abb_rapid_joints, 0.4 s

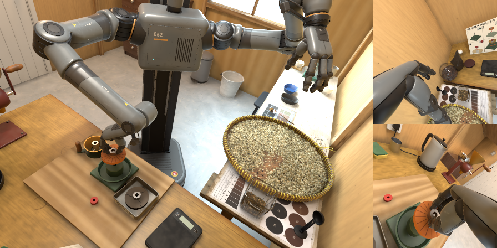R joints 80 61 -96 100 -100 100 -17, 454 -241 892, 0 0 -100, -30 -95 0, 17, tips 17 32 122, 25 66 124, 6 66 124, -13 42 57. L joints 55 86 -12 117 86 -97 43, 524 305 1281, 0 0 -100, -100 0 0, 96, tips 17 13 122, 29 -106 123, 6 -107 125, -18 -107 121. Torso joints 668. Base. Camera 1018 -179 1557, -71 25 -66, 19 97 16
T_ROB_R: MoveAbsJ [80.4,61.2,-95.5,100.1,-100.1,100.1,-16.8], vmax, fine, tool0;
T_ROB_R: g_MoveTo 17.4;
T_ROB_R: Set_thumb [16.9,31.9,122.3];
T_ROB_R: Set_index [25.2,65.6,124.0];
T_ROB_R: Set_middle [5.6,66.0,123.8];
T_ROB_R: Set_ring [-13.5,42.1,57.0];
T_ROB_L: MoveAbsJ [54.7,85.9,-12.1,117.1,85.7,-96.6,43.1], vmax, fine, tool0;
T_ROB_L: g_MoveTo 96.0;
T_ROB_L: Set_thumb [16.9,12.7,121.9];
T_ROB_L: Set_index [29.1,-106.0,123.5];
T_ROB_L: Set_middle [5.6,-106.9,124.6];
T_ROB_L: Set_ring [-18.0,-107.0,121.0];
Set_torso [667.7];
Set_base [0.0,0.0,0.0];

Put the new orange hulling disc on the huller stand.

T_ROB_R: MoveAbsJ [77.3,58.2,-96.8,97.2,-102.4,97.2,-15.9], vmax, fine, tool0;
T_ROB_R: g_MoveTo 2.9;
T_ROB_R: Set_thumb [20.5,58.5,111.5];
T_ROB_R: Set_index [24.3,50.4,119.1];
T_ROB_R: Set_middle [5.6,51.4,117.8];
T_ROB_R: Set_ring [-13.3,41.7,57.3];
T_ROB_L: MoveAbsJ [54.6,86.0,-12.0,117.2,85.8,-96.6,43.1], vmax, fine, tool0;
